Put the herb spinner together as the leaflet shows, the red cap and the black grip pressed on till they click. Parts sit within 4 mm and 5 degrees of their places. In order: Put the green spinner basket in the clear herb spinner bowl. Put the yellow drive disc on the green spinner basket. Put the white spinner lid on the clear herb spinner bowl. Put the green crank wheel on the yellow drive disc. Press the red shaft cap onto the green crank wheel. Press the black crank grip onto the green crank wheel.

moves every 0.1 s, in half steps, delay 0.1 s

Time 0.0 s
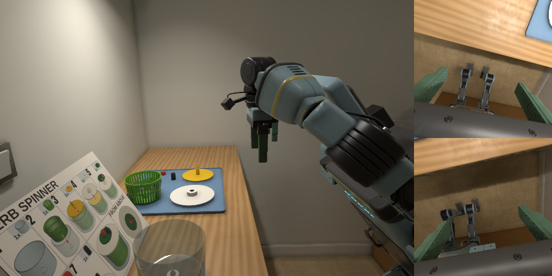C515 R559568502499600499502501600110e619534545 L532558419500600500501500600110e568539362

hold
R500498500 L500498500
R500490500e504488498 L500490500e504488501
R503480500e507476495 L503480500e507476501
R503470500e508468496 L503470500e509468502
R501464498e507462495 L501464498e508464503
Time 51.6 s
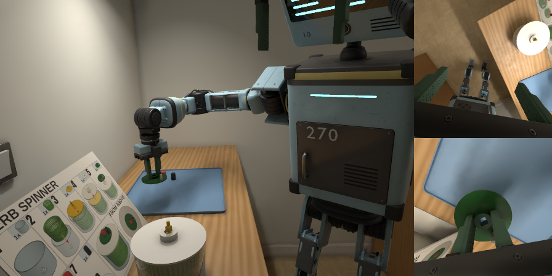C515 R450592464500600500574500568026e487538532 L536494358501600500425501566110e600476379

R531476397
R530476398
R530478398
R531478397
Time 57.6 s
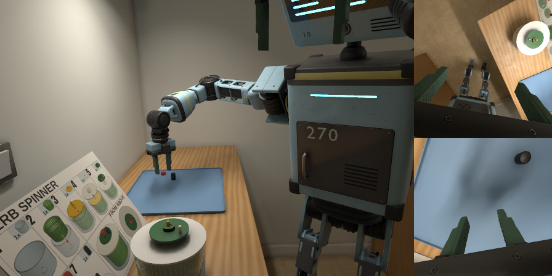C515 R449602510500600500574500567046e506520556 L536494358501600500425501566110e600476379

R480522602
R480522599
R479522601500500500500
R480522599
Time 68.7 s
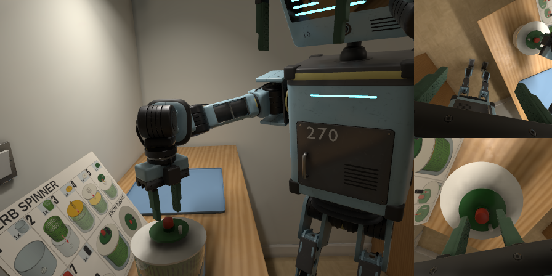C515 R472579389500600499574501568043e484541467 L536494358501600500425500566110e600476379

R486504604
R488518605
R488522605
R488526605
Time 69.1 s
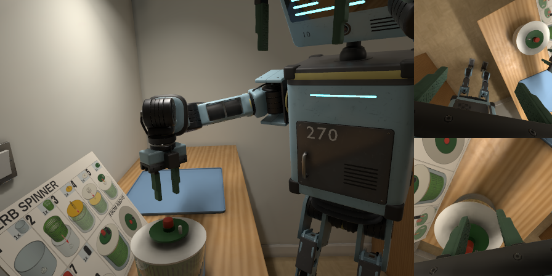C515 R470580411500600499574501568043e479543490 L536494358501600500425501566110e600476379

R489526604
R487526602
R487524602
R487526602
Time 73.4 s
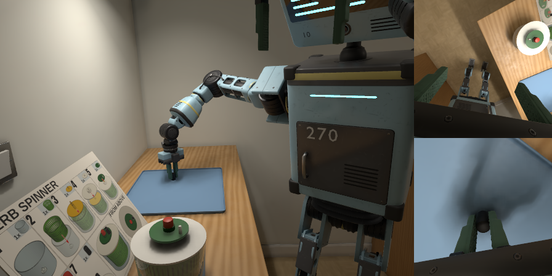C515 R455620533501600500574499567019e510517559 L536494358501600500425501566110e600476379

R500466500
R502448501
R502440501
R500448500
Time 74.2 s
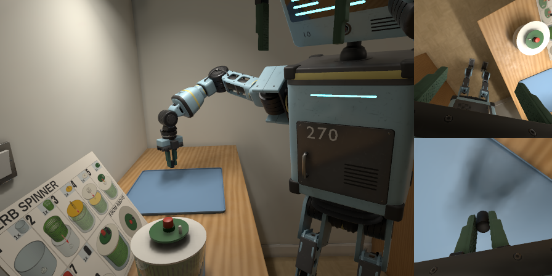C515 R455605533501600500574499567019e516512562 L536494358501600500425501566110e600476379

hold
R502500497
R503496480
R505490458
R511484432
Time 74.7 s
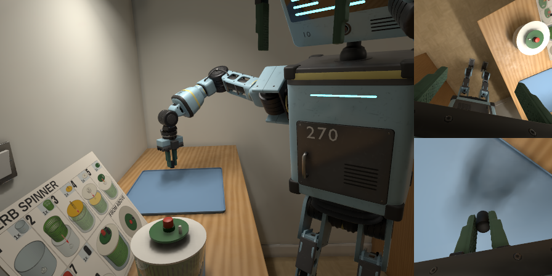C515 R456604529500600500574500567019e515512562 L536494358501600500425501566110e600476379

R517480411500498500500
R517478401
R518478400500500500500
R518478400e466532478
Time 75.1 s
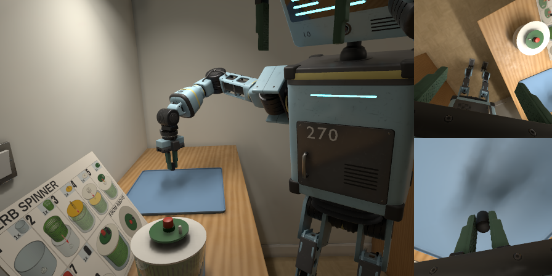C515 R459600508500600500574500567019e510515559 L536494358501600500425501566110e600476379

R517478398e463542476
R517478398e456540465
R517478398
R518480400
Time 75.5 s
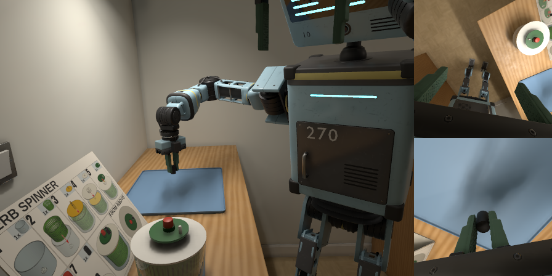C515 R463595486500600500574500567019e501524552 L536494358501600500425501566110e600476379

R517478398
R517478398
R517478398
R517478398
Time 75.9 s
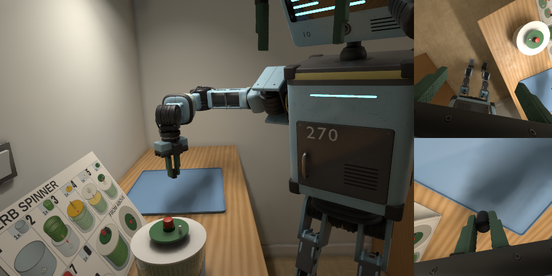C515 R467590464500600500574500567019e490535537 L536494358501600500425501566110e600476379

R517478398
R517478398e465530406
R517478398
R517478398
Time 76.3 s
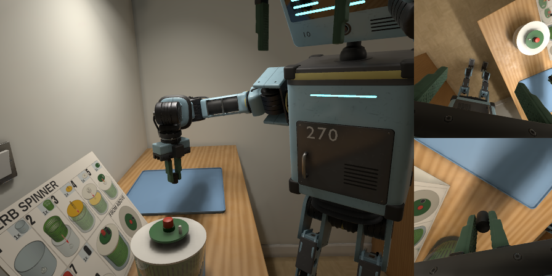C515 R470584441500600500574500567019e482542517 L536494358501600500425501566110e600476379

R517478398
R517478398
R517478398e493492400
R517478398e498476403
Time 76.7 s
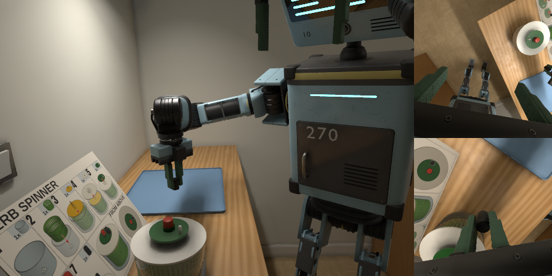C515 R474580419500600501574499567019e479543494 L536494358501600500425501566110e600476379

R517478398e506478403
R518480397e514482402
R520488398e518474404
R518498400e525474407
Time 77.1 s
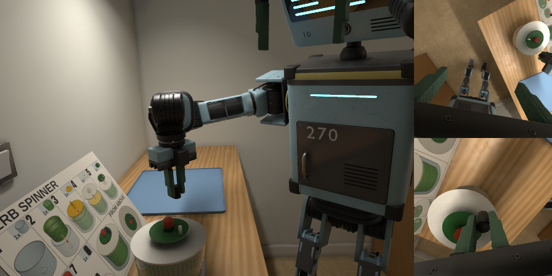C515 R478575397500600501574499567019e482538472 L536494358501600500425501566110e600476379

R515506404
R510508426
R509510451
R503506477
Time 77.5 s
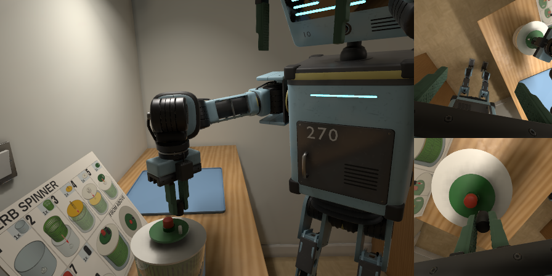C515 R481577379499600501574500567019e488536456 L536494358501600500425501566110e600476379

hold
R500500500498500499500
R500500500
R500504500
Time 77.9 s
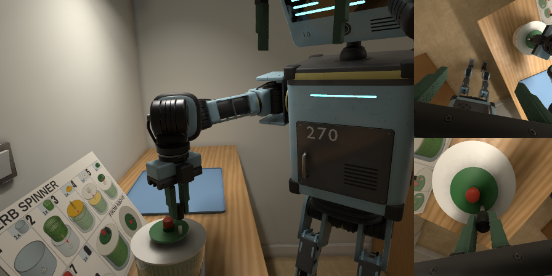C515 R481577379500600500574500567019e488536455 L536494358501600500425501566110e600476379

R500518500
R498530499
R497530500
R500524500
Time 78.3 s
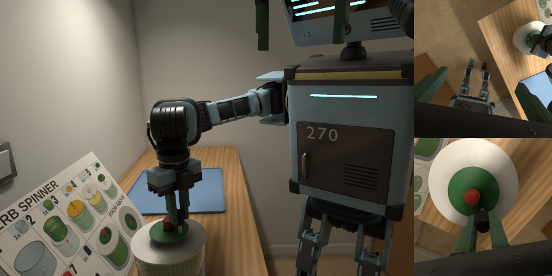C515 R480582379500600500574500567019e488539455 L536494358501600500425501566110e600476379

R500522500
R500520500
R500510500
hold
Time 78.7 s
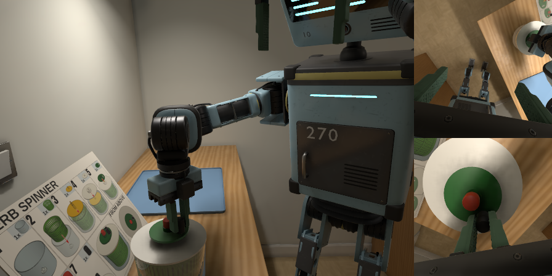C515 R480586379500600500574500567019e489541456 L536494358501600500425501566110e600476379

R500500500
hold
R500502500
R500508500
R500514500
R500516500
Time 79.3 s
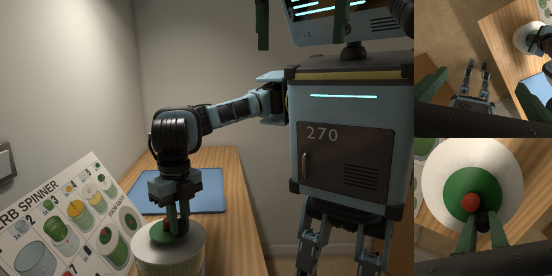C515 R480587379500600500574500567019e489541456 L536494358501600500425501566110e600476379

R500520500502500501500
hold
R499518502
hold
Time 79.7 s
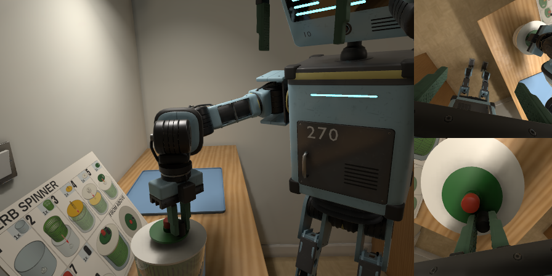C515 R481587379498600500574501567019e489541455 L536495358501600500425501566110e600476379

hold
R499510502
R499504502
R499498502
R499492502
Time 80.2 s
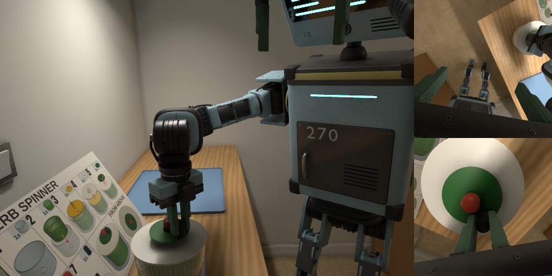C515 R480587379499600501574500567019e489541455 L536494358501600500425501566110e600476379

hold
hold
R500498500
hold
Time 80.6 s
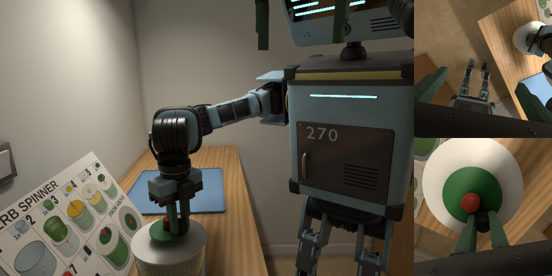C515 R480586379499600501574500567019e489541456 L536494358501600500425501566110e600476379

hold
R500504500
R500506500500500500522
R500506500
hold
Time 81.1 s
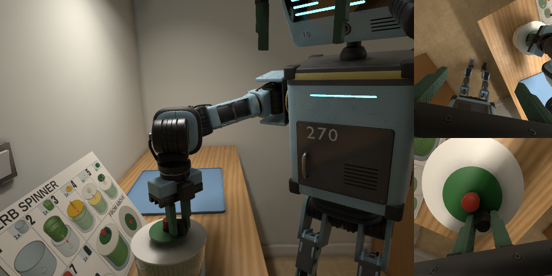C515 R480587379499600500574500567041e489541456 L536494358501600500425501566110e600476379

hold
R500498500
R500484500
R500464500e496476499
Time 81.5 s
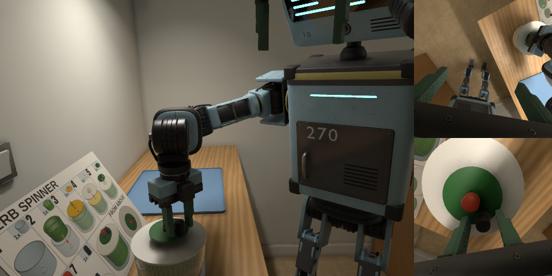C515 R480585379499600501574500567041e489541455 L536494358501600500425501566110e600476379

R503440502
R508426512500500500538
R522430533
R538450555e475470551
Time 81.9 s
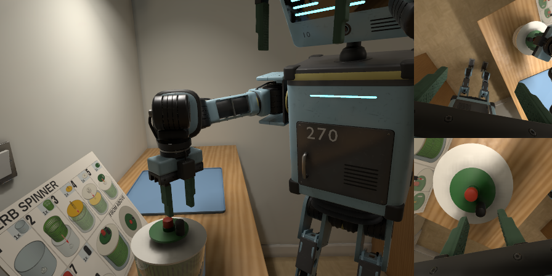C515 R483571382499600500574501567061e487534458 L536494358501600500425501566110e600476379

R545466566e473468563
R545474566e477468561
R536484551e484480546
R524492534e490492528
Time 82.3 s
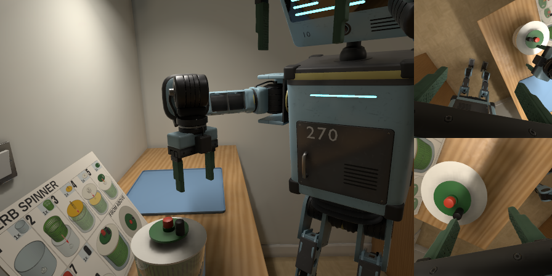C515 R492565395499600500574501567079e482528470 L536494358501600500425501566110e600476379

R512496517
hold
hold
hold
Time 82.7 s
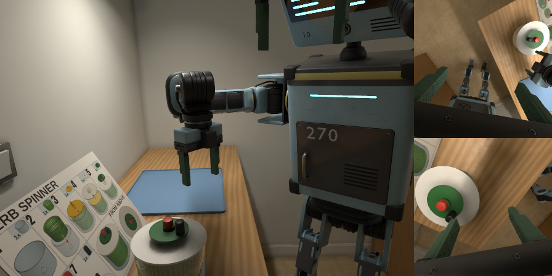C515 R493564398499600500574500567079e481528472 L536494358501600500425501566110e600476379

hold
hold
hold
hold
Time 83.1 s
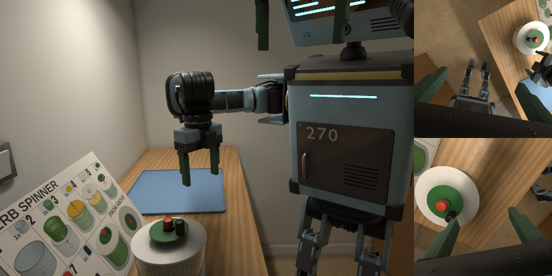C515 R493565398499600500574500567079e481528472 L536494358501600500425501566110e600476379

hold
hold
hold
hold
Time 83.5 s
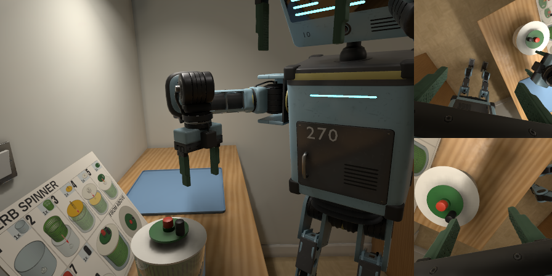C515 R493565398499600500574500567079e481528472 L536494358501600500425501566110e600476379

done
